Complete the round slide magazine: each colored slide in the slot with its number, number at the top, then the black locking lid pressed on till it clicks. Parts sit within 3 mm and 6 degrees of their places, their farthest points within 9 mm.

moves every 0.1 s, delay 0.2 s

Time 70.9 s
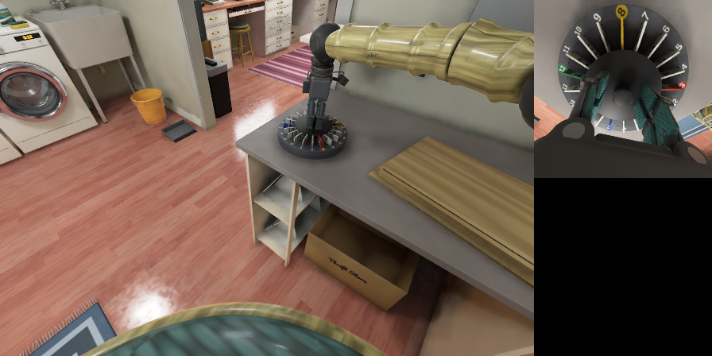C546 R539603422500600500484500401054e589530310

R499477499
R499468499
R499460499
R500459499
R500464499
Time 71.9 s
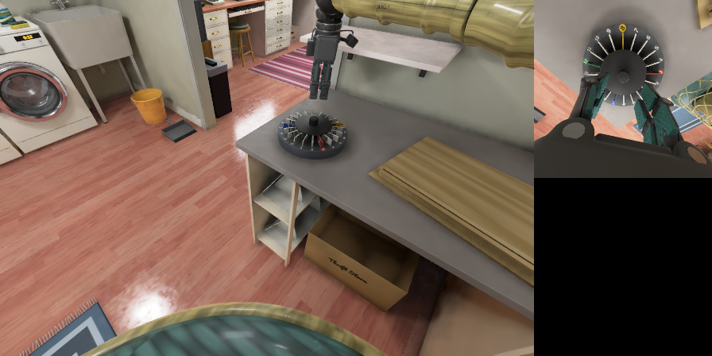C546 R539576422500600500484500401054e584519307

hold
hold
hold
hold
hold
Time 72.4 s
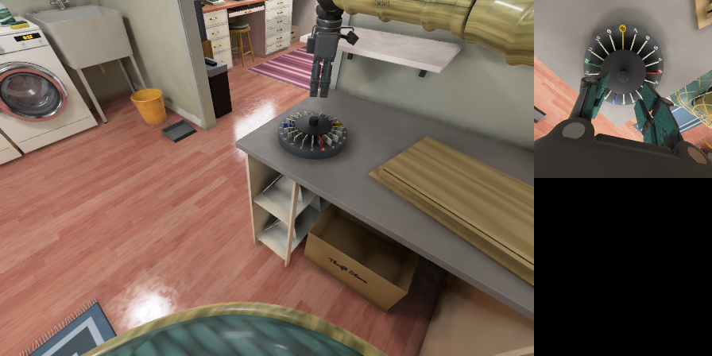C546 R539575422500600500484500401054e584519307

hold
hold
hold
hold
hold
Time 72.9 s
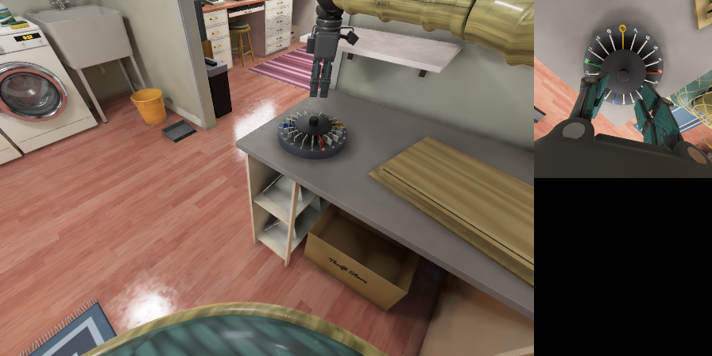C546 R539575422500600500484500401054e584519307

done
